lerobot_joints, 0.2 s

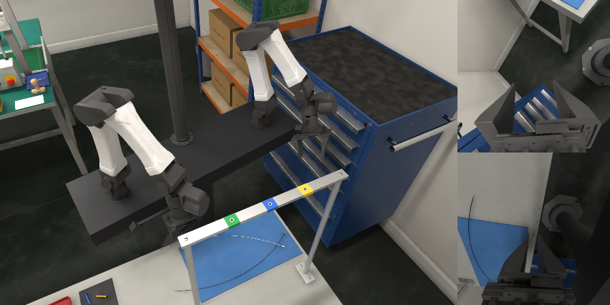R joints 26 5 138 33 89 -57, 281 -228 56, 5 4 -100, -99 12 -5, 18. L joints -25 -18 155 19 71 101, 325 317 112, 49 -13 -86, -76 -56 -35, 75. Camera 817 -398 951, -57 41 -71, 58 81 0
{"right_j1.pos": 26.4, "right_j2.pos": 4.6, "right_j3.pos": 138.1, "right_j4.pos": 33.4, "right_j5.pos": 89.1, "right_j6.pos": -56.5, "right_grip.pos": 25, "left_j1.pos": -25.0, "left_j2.pos": -18.4, "left_j3.pos": 155.2, "left_j4.pos": 18.9, "left_j5.pos": 71.1, "left_j6.pos": 101.3, "left_grip.pos": 100}

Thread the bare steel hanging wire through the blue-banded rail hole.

{"right_j1.pos": 26.8, "right_j2.pos": 9.2, "right_j3.pos": 136.1, "right_j4.pos": 31.9, "right_j5.pos": 88.4, "right_j6.pos": -50.9, "right_grip.pos": 25, "left_j1.pos": -25.0, "left_j2.pos": -18.4, "left_j3.pos": 155.2, "left_j4.pos": 18.9, "left_j5.pos": 71.1, "left_j6.pos": 101.3, "left_grip.pos": 100}
